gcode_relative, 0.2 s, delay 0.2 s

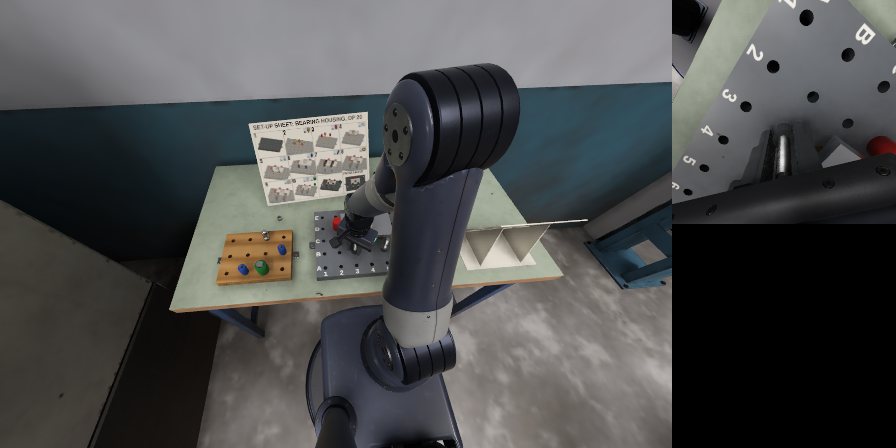R 359 56 47, 0 0 -100, 60 80 0, 23. Base. Head -5 55. Camera 12 147 695, 57 -5 -82, -8 -100 0

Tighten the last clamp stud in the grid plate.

G91 G1 X-0.3 Y-0.2 Z-0.4 A0.1 B0.2 C-23.0 S0.0
